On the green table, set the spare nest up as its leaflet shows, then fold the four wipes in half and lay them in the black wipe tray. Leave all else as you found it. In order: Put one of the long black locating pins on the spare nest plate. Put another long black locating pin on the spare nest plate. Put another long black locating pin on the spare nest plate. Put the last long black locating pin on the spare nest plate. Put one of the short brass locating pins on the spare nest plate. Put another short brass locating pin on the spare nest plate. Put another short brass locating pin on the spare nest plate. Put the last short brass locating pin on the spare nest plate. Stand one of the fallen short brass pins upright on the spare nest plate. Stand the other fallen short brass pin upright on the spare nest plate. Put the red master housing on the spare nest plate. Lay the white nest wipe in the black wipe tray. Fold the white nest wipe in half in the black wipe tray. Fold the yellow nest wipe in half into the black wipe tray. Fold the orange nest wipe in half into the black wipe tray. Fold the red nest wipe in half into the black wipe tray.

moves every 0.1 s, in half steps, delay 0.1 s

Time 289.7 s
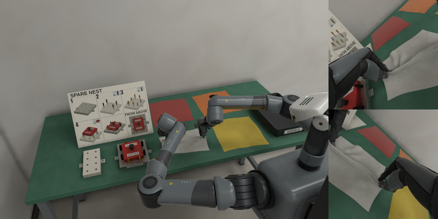C535 R537726510500600500477500597000t515538624i524551625m506545565r487542558e633673490 L489727505500600500523500403000t516463624i524449625m506456566r487458558e478686392

R500482500 L500482500
R502476499e504498500 L500474500
R502468499 L500466500
R500460500 L500460500
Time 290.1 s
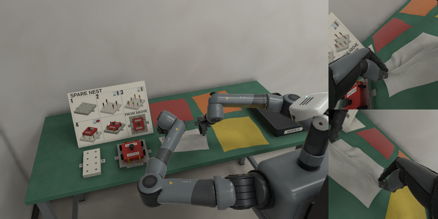C535 R537722510500600500477500597000t515538624i524551625m506545565r487542558e633672490 L489722505500600500523500403000t516463624i524449625m506456566r487458558e478684393

R500456500 L500456500
R499454498 L500456500e499478503
R499454498 L500454500
R500454500 L502454499
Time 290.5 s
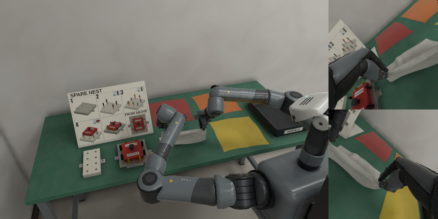C535 R537712510500600500477500597000t515538624i524551625m506545565r487542558e633668490 L489713505500600500523500403000t516463624i524449625m506456566r487458558e478681393

R500456500 L500454500
R500456500 L500456500
R500456500 L500456500
R500458500 L500458500
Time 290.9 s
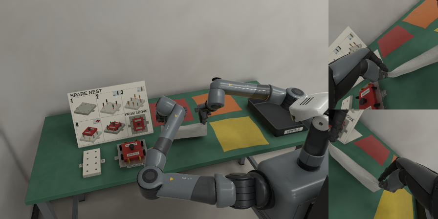C535 R537703510500600500477500597000t515538624i524551625m506545565r487542558e632663490 L489703505500600500523500403000t516463624i524449625m506456566r487458558e478677395

R500464500 L502466499
R500472500 L500472500
R500480500 L500480500
R501490502 L500488500
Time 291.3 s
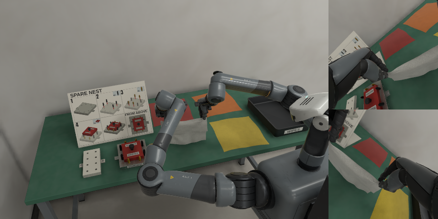C535 R536695510500600500477500597000t515538624i524551625m506545565r487542558e632659489 L489696505500600500523500403000t516463624i524449625m506456566r487458558e478675396

R501496502 L500494500
R502498499
hold
hold
